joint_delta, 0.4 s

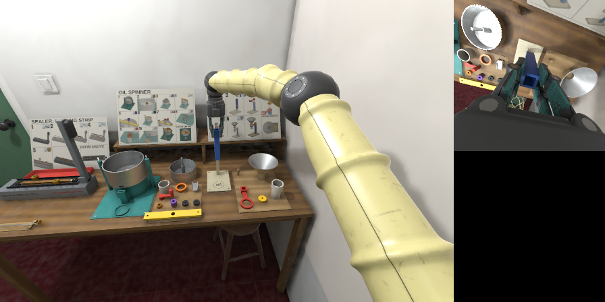R joints 116 -3 43 45 -37 -81 25, 966 62 264, 0 0 -100, 12 -99 0, 25. Torso joints 601. Camera 140 1 666, 85 1 -52, 1 -100 0

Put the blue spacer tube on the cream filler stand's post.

R470501477534499562510475
